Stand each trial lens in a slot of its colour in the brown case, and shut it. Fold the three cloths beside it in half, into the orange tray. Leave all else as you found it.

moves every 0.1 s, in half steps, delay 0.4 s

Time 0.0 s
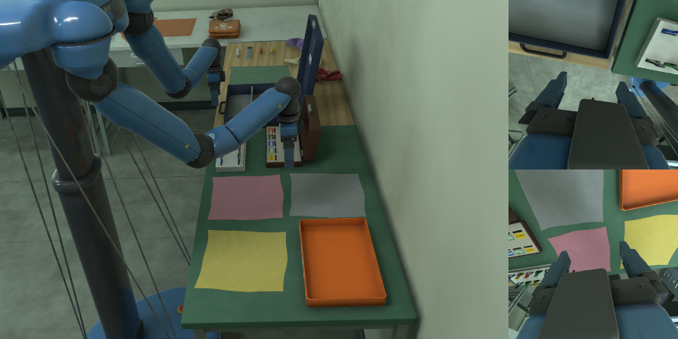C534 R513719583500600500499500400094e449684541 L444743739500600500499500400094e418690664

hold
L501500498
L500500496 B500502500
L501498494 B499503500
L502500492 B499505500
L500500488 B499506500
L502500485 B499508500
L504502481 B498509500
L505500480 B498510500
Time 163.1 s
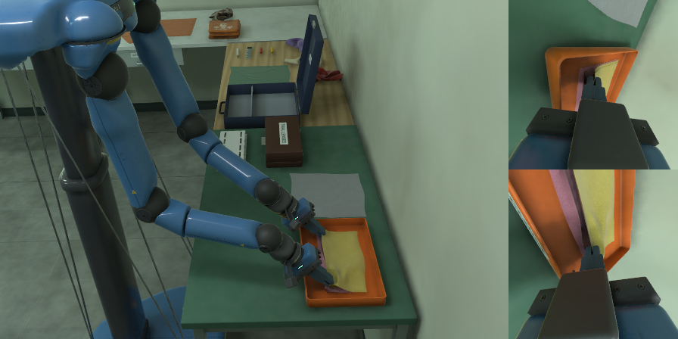C534 R536764492571571499571429500002e419703508 L537765543571571499571429499002e438695592

R499500502500500500513 L499498502500498500513
hold
L500500500
hold
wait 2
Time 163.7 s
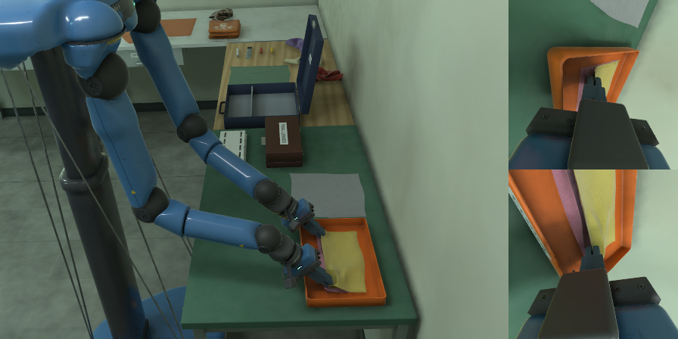C534 R536764492571571499571429500002e418703508 L536765543571571500571429499002e438695592

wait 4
R496496500 L496496500
R491490500 L491490500
R487486499 L486486501
R481480501 L481482501
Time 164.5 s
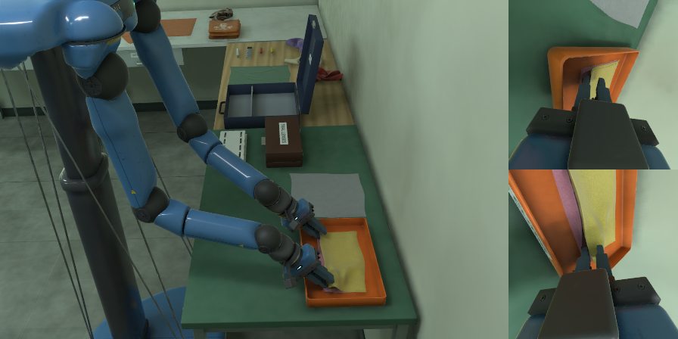C534 R536764492571571499571429500015e418703508 L537765543571571500571429500015e439694591

R480476503 L478478502
R480474503 L480472503
R485470503500500504500 L484472505500502504500
R486470504500500509500 L488470505500502509500
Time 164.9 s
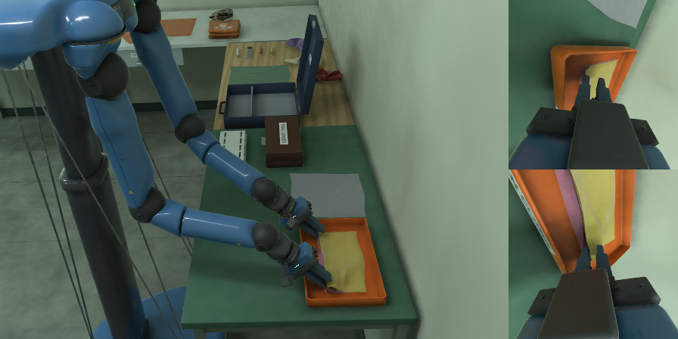C534 R533762492571571499571429500015e416704509 L534763543571571500571429500015e436696593

R490470506500502509500 L492468507500500509500
R492470509501502510500 L493468508500500509500
R493470508501500510500 L493472508501500510500
R494472506501500507500 L494474506502500508500
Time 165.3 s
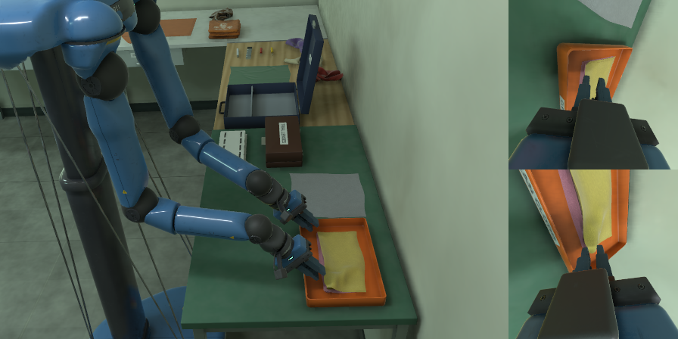C534 R529756493569572499572431500015e411704510 L530756543569572499572431499015e432698596

R495480504500500504500 L495480504502500505500
R496486503500500504500 L496486503500500504500
hold
L499498502
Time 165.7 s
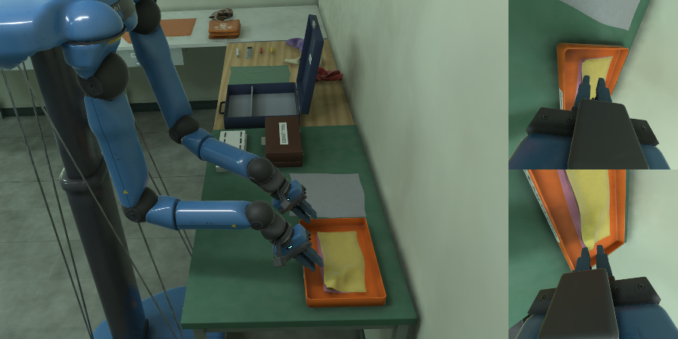C534 R527749494564577499577436499015e411704510 L528750545564577499577436499015e431699598

hold
R500498500
R499498502500500500517 L502498501500500500517
R501496507499500502500 L502496508499500502500
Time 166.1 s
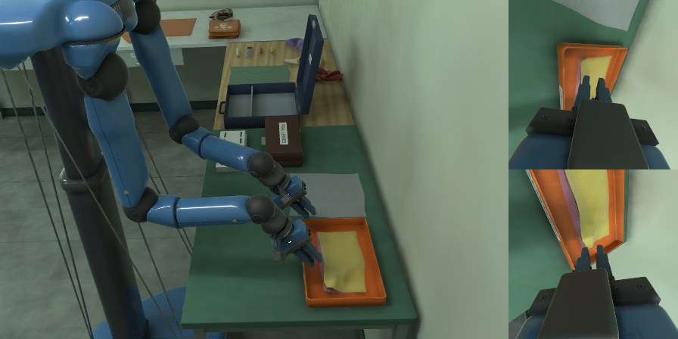C534 R527747495562579499579438499015e412704510 L528747545562579499579438499015e431699598

R503492515500500504500 L503492515500500504500
R506488526502500505500 L505490524502500505500
R507486533501500507500 L509486533501500507500
R509482542500500509500 L511482543500500509500
R511476550500502512500 L512476548500500512500
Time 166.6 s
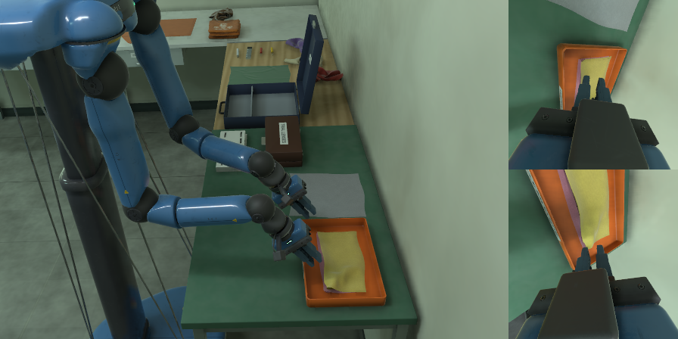C534 R527747495561579499579439499019e412704510 L528747546561579499579439499015e431699598

R513474558501502514500 L514474556501502514500
R515472563500500516500 L517472564500502516500
R515474568500500516500 L519474568500500516500
R516476571502500517500 L518476570500500516500
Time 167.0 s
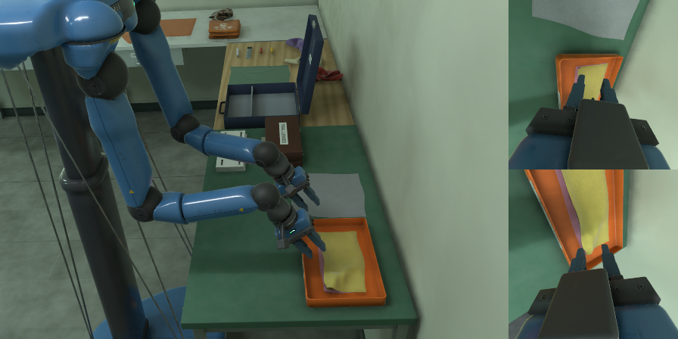C534 R528743503557582499582443499032e416704510 L530744553557582499582443499032e432699601

R516480571502502517500 L517480572502502517500
R516482571502502517500 L517482572502502517500
R515486572501500519500 L517484572502500517500
R515488572501500519500 L516488573502500517500
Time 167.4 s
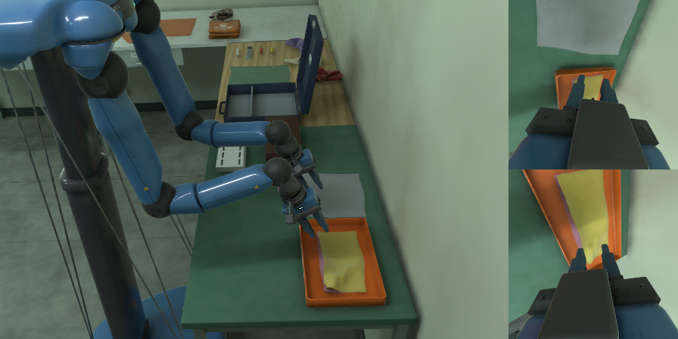C534 R531738517547588498588453498032e426702512 L533738567547588498588453498032e436699604

R515490572502502517500 L518492574501502519500
R515492575502502517500 L518494574501502519500
R515492575502500517500 L516492573502500517500
R515492572502500517500 L516492573502500517500
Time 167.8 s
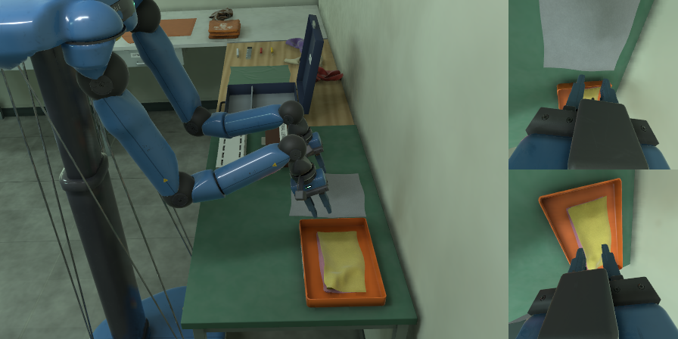C534 R535734533535594498594465497032e439698518 L537734583535594499594465497032e442697607

R513492571502502517500 L517492572502502517500
R514490570502502517500 L517492572502502517500
R512492564500500516500 L514492565500500516500
R512494557501500514500 L513492555499500513500
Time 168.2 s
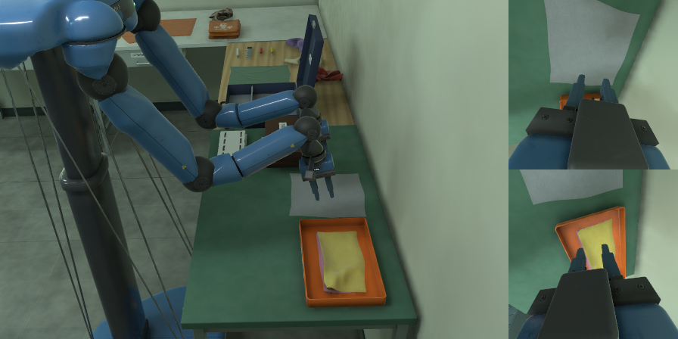C534 R538732549522598499598478495032e451691525 L541732600521598499598479495032e451693612

R509494549501502510500 L510494547501502510500
R506494538502502508500 L508496539502502508500
R505494528502500505500 L505496528502500508500
R504496518500500504500 L504494518
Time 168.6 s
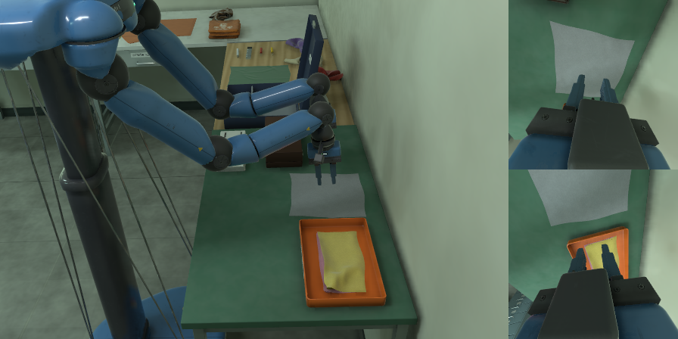C534 R541731565508600499599491494032e463680534 L544731615508600499599492494032e461687617

R501498510501500503500 L501498510
L501498503500500500500
L500498500
hold
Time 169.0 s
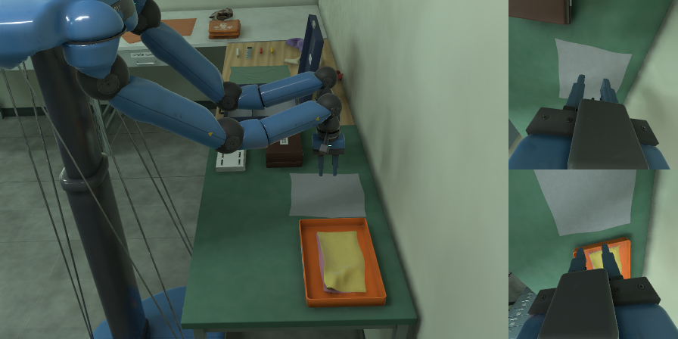C534 R543730574501600499600499493032e470672540 L547730624501600500600499493032e467682621

hold
R498506499e498508499 L500506500e500506500
R498518499e498520499 L500520500e500518500
R500532500e500532500 L500532500e500532500
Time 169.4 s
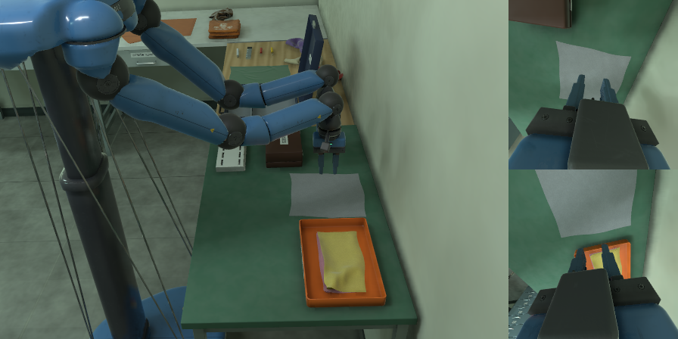C534 R543730575500600500600500493032e471670541 L547730626500600500600500493032e468681622

R502542501e500538500 L500542500e500540500
R500550500e500540500 L500550500e500542500
R500546500e500540500 L498546499e500540500
R500538500e500540500 L498538499e500540500
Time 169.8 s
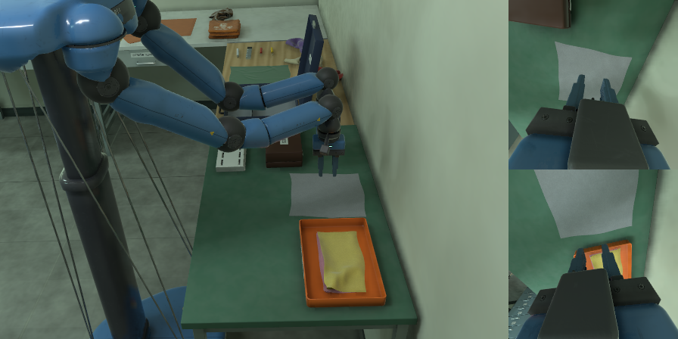C534 R543733575500600500600500493032e470672541 L547733626500600500600500494032e468683622

R500536500e500540500 L500536500e500540500
R498538499e500540500 L500538500e500540500
R498538499e500540500 L500538500e500538500
R500538500e500540500 L500538500e500538500
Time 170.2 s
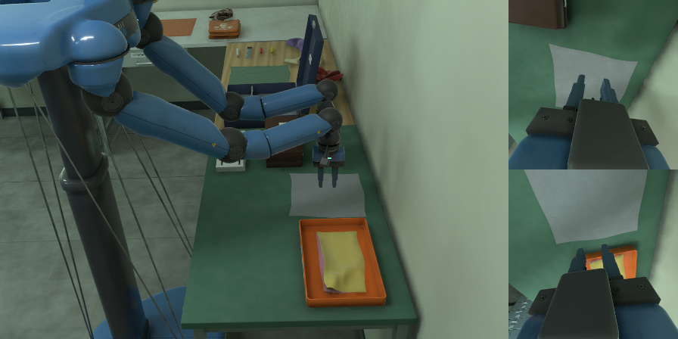C534 R543743575500600500600500493032e471681541 L547743626500600500600500494032e467692622

R500540500e500540500 L500540500e500540500
R500540500e500540500 L500540500e500540500
R500538500e500540500 L498538499e500540500
R500536500e500540500 L498536499e500540500
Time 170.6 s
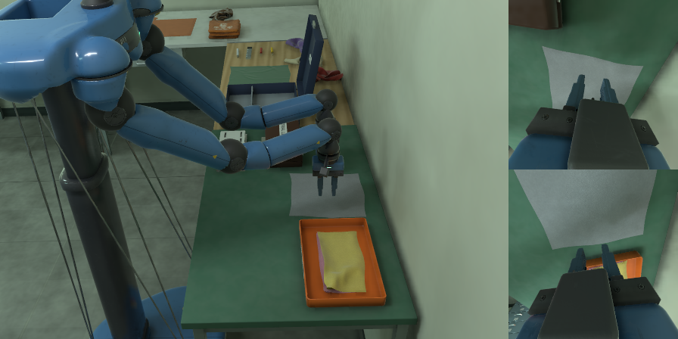C534 R543752575500600500600500493032e471690541 L547752626500600500600500494032e467701622

R500534500e500540500 L500534500e500540500
R498526499e500542500 L500526500e503538499
R498514499e500526500 L500514500e502524501
hold
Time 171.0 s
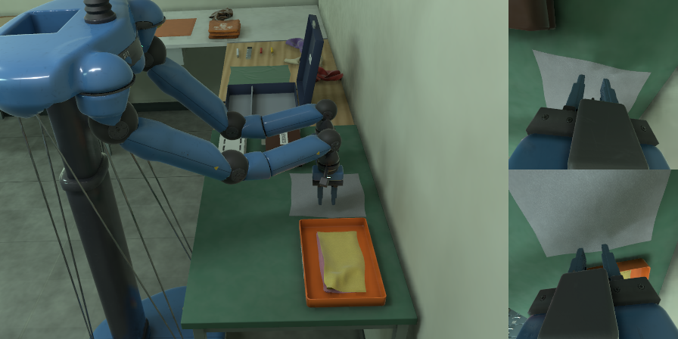C534 R543761575500600500600500493032e471698541 L547761626500600500600500494032e467710622

hold
hold
hold
hold
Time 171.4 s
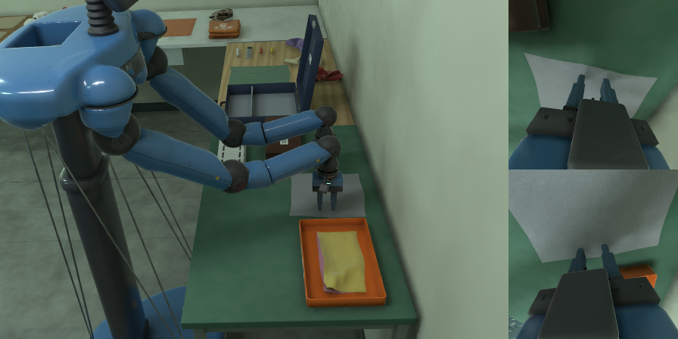C534 R543766575500600500600500493032e470707541 L547766626500600500600500494032e468718622

R502508501 L500506500
R503514499 L500512500
R504514500 L500516500
R504514500 L501514498
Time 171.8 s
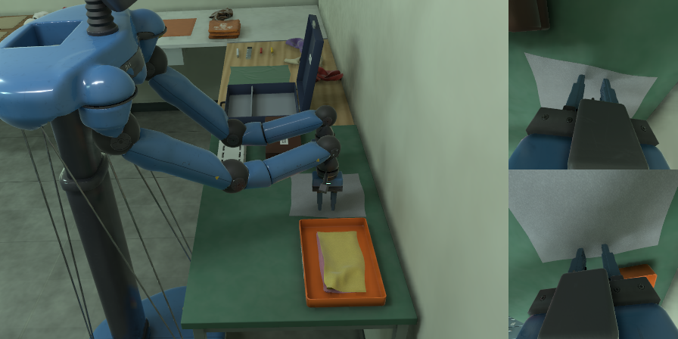C534 R543766575500600500600500493032e471706541 L547766626500600500600500494032e468718622

L501508498
hold
R498500499
hold
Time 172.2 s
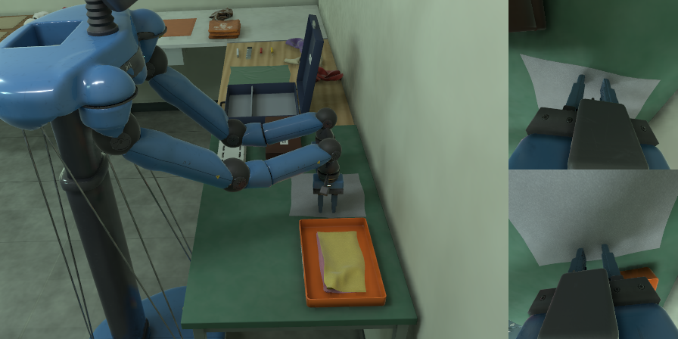C534 R544768575500600500600500493032e471705541 L547769626500600500600500494032e468718622

hold
hold
R500502500
R500504500 L500504500
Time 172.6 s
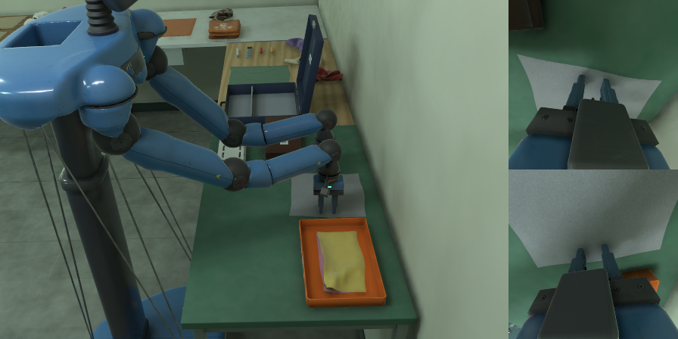C534 R544769575500600500600500493032e472705541 L547769625500600500600500493032e468718621

R500504500 L500506500
R500504500 L500506500
R500504500 L500506500
R500504500
hold
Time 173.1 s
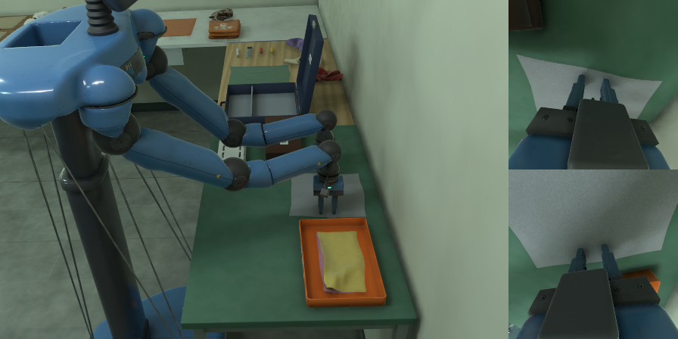C534 R544770575500600500600500493032e472705541 L547770625500600500600500494032e468718621

R500506500
hold
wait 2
R500504500
hold
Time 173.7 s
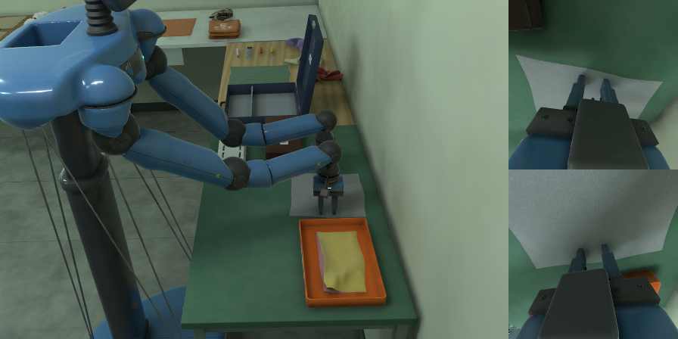C534 R544770575500600500600500493032e472704541 L547770625500600500600500494032e468718621

hold
R500504500500500500495 L500506500500500500495
hold
R500506500
hold
R500506500500500500495 L500506500500500500495
L500506500500500500495
R500504500500500500495 L500506500500500500495
R500506500 L500506500499500502495
R500506500500500500495 L502506501499500502495
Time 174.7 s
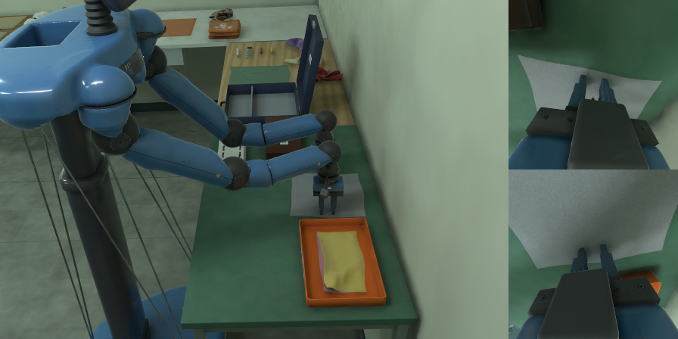C534 R544770575500600500600500493023e472704541 L547770625500600500600500494026e468718621

L502506501498500499495
R500506500500500500496 L500506500500500500495
L500508500500500500496
R500506500500500500497 L500508500500500500497
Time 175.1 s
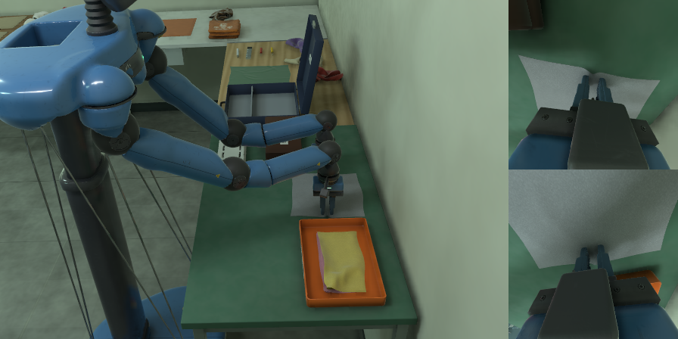C534 R544770575500600500600500493014e472705541 L547770625500600500600500494016e468718621

hold
R501506498499500502497 L500506500500500500497
hold
R499508497 L502508501499500502497
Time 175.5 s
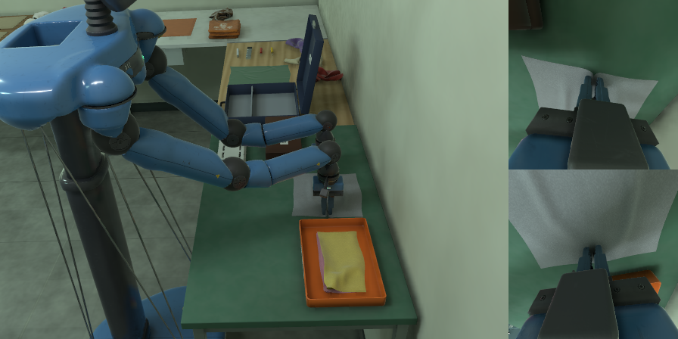C534 R544770575501600500600499493007e472705541 L547770625500600500600500494008e468718621

hold
R499506497500500500497
R499508497 L502506501
hold
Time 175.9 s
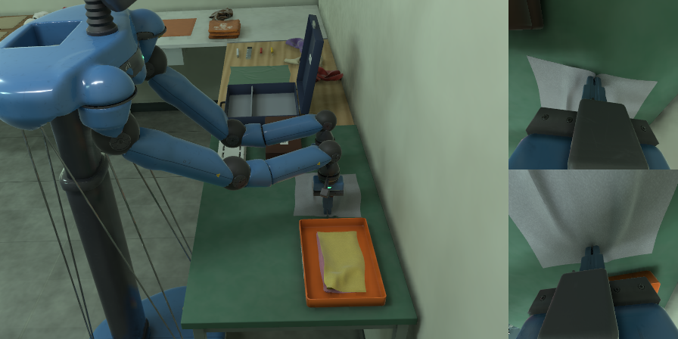C534 R544770575500600500600500494002e472704542 L547770625500600500600500494001e467718621

R499508497499500502505 L502508501
hold
hold
hold
hold
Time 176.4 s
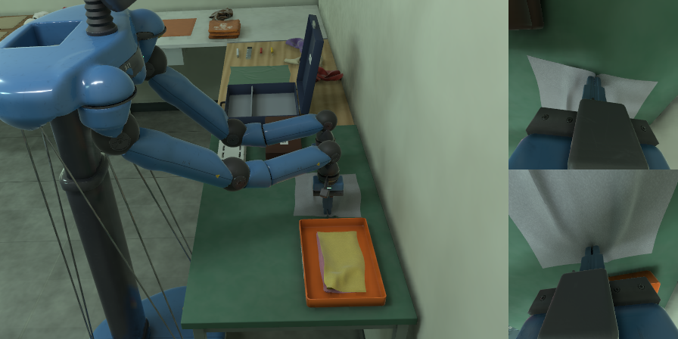C534 R544770575501600500600499494002e472705541 L547770625500600500600500494001e468717621

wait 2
L502498501500500500540
L502496501500500500540
L502496501500500500540
L500494500500500500540
L500496500500500500540
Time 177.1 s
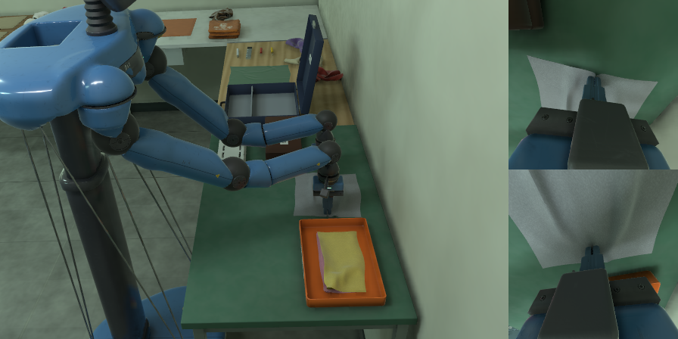C534 R544770575501600501600499494002e472705541 L547770625500600500600500494001e468717621

L502500501500500500540
L502502501500500500540
L502502501500500500540
L500502500500500500529
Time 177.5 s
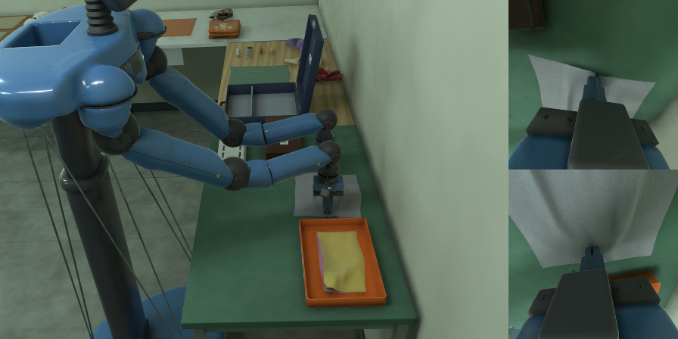C534 R544770575500600501600500494002e472705541 L547769625500600500600500494001e468717621

hold
hold
hold
hold
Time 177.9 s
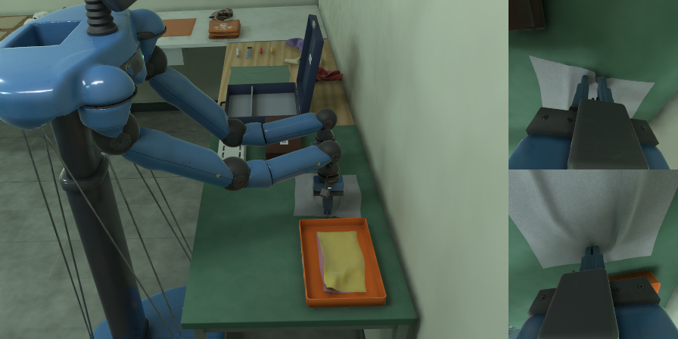C534 R544770575500600500600500494002e472705541 L547769625500600500600500494027e468717621

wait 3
L503502499
hold
hold
L500502500
hold
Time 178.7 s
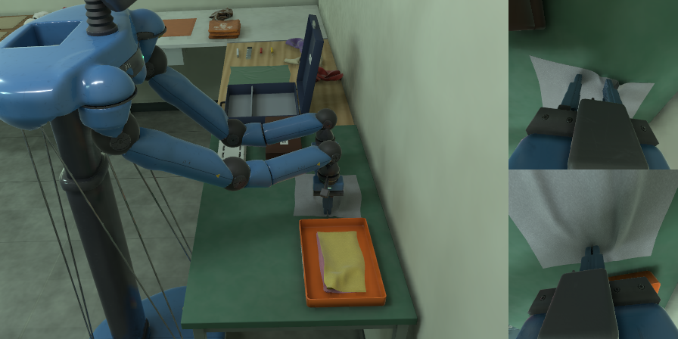C534 R544770575501600500600499494002e472705541 L547769625500600500600500494042e468718621

L500500500
L502494501
L503488499
L505484498
L506484497
L511486497
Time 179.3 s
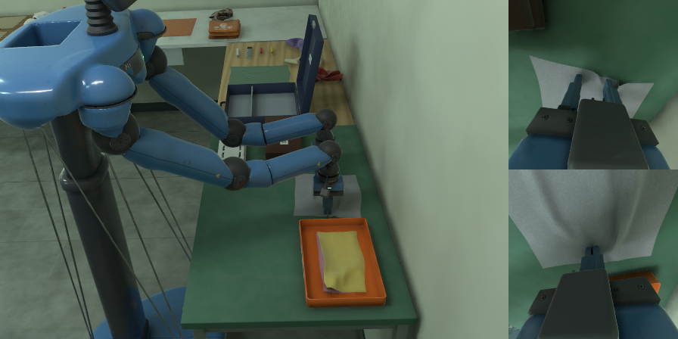C534 R544770575501600500600499494002e472705541 L547769625500600500600500494042e468718621

L513488498
L511492497
L508498498
hold
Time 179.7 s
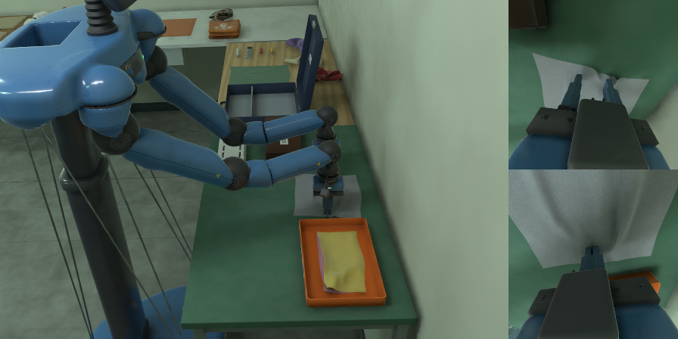C534 R544770575501600500600500494002e472705541 L548766625500600500600500494042e469717621

hold
hold
hold
hold
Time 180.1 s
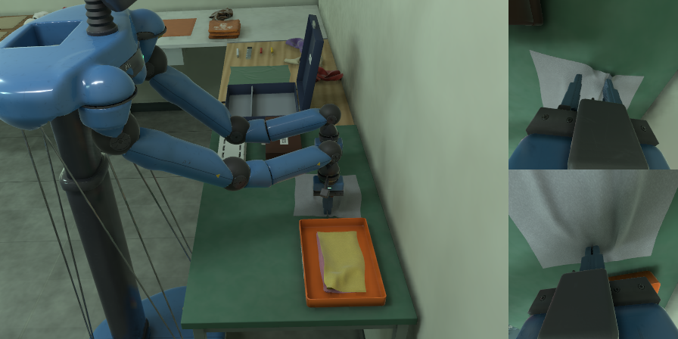C534 R544770575501600500600500494002e472705541 L550764625500600500600500494042e471715621

L504506497500502500495
L505510496
L505512496500504500500
L505512496
L504514497500502500500
L503514499
L502512501
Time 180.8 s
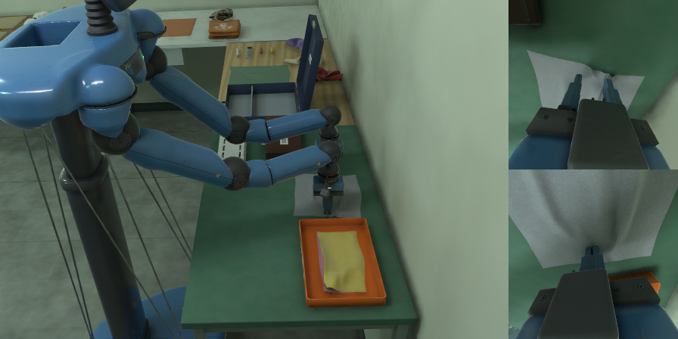C534 R544770575501600500600499494002e472705541 L550765624500600500600500493042e471714621

L500510500
hold
L497510501
hold
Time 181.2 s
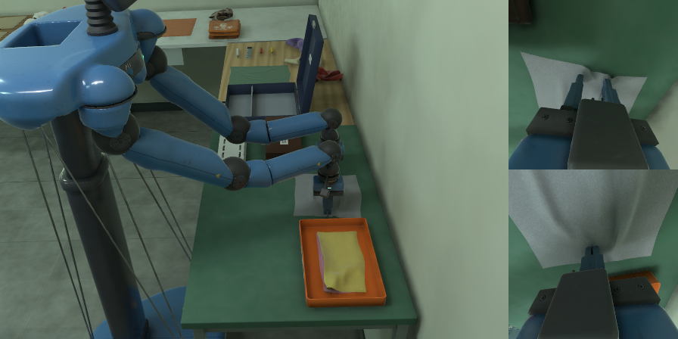C534 R544770575501600500600500494002e472705541 L551768624500600500600500491037e472714621

hold
hold
hold
L497508501
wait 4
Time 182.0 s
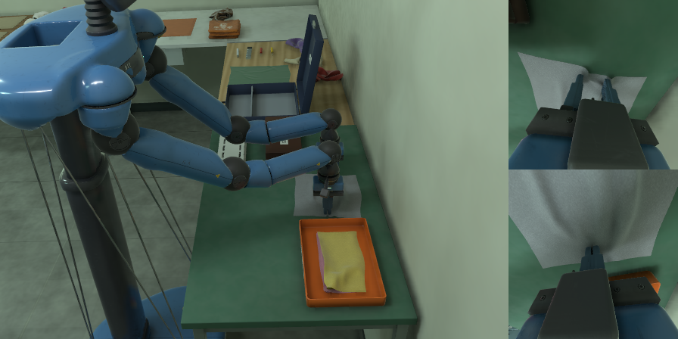C534 R544770575501600500600499494002e472705541 L551768624501600499600499491037e471714621

hold
hold
hold
L499506502
hold
L499508502
L498508499
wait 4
L499508502502500501495
hold
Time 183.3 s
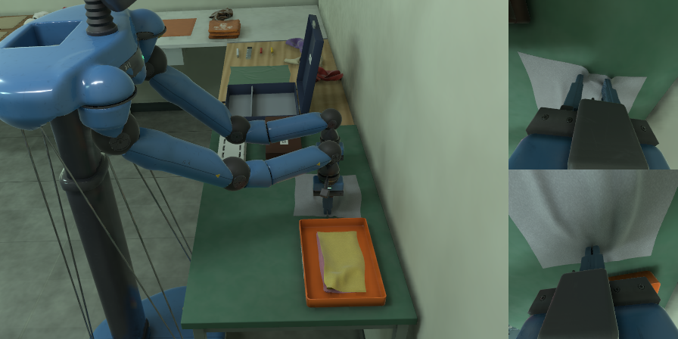C534 R544770575501600500600499494002e472705541 L551768624501600499600499491037e471714621

hold
L497508501501500503495
hold
L502504501499500502495
L503500499500500500500
L500500500500500500495
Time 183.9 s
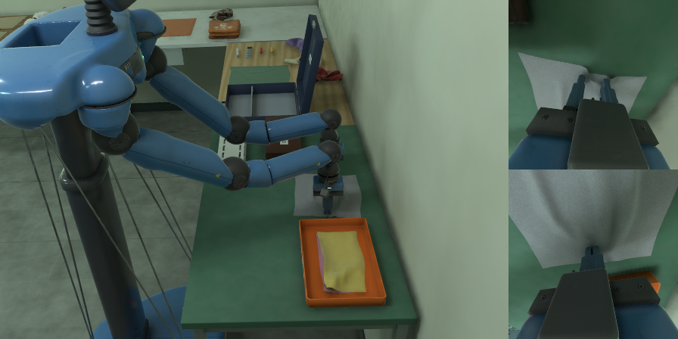C534 R544770575501600500600499494002e472705541 L551768624501600500600499491032e471714621

L500504500
L500506500500500500495
L503508499
L501508498500500500497
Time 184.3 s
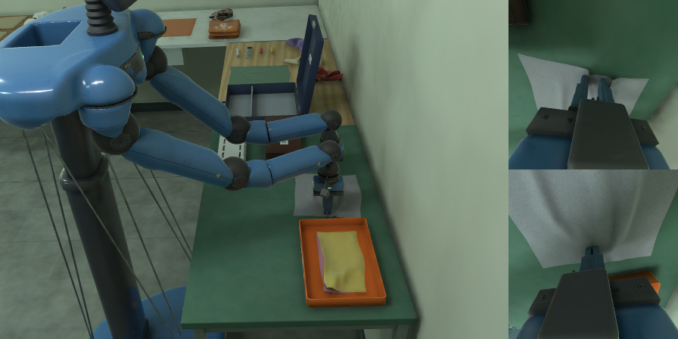C534 R544770575500600500600500494002e472705541 L551769624500600500600500491022e471714621

L501506498
L501508498500500500497
hold
hold
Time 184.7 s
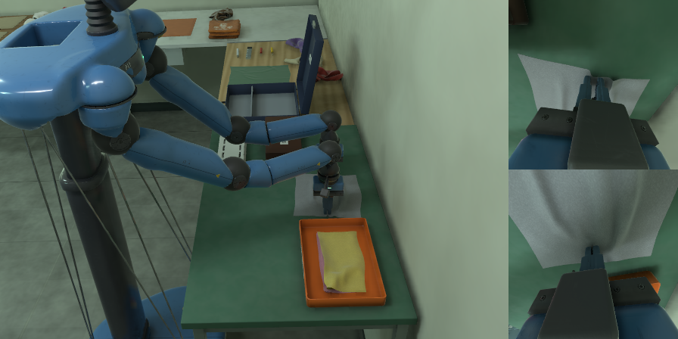C534 R544770575501600500600499494002e472705541 L551770624500600500600500491012e471714621

hold
hold
hold
hold
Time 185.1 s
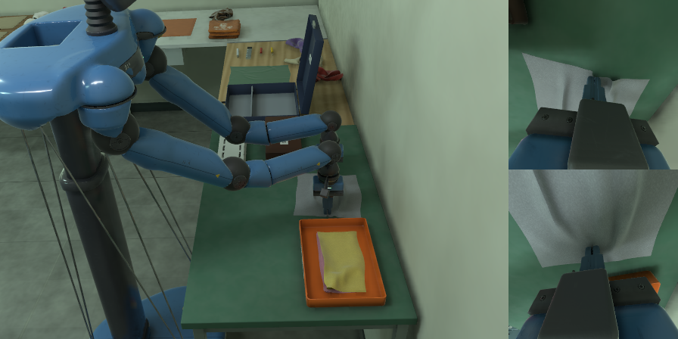C534 R544770575501600500600499494002e472705541 L551770624501600500600499491000e471714621

hold
L500506500
hold
L501508498
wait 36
L501500498
L500496500
L500490500
L500482500
L501480498
L503482499
L503490499
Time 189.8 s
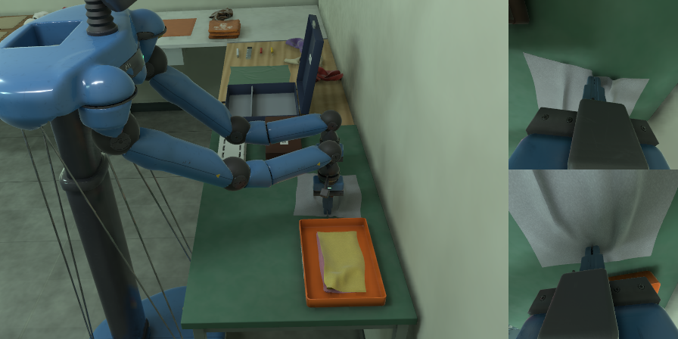C534 R544770575500600500600500494002e472705541 L551769624500600500600500491000e471714621

L500494500
L500498500
hold
hold
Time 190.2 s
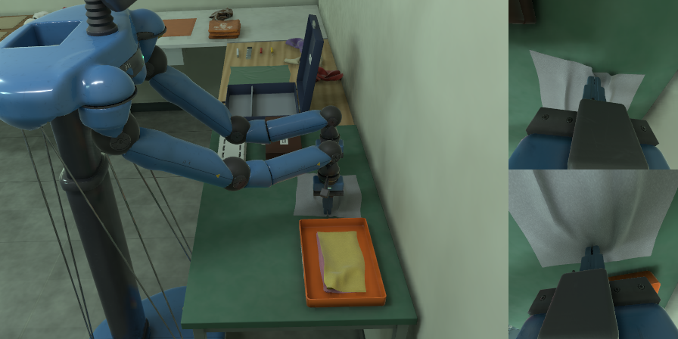C534 R544770575501600500600499494002e472705541 L551765624501600500600499491000e471714621

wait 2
L493500501
L483500502
L469502506
L459502507
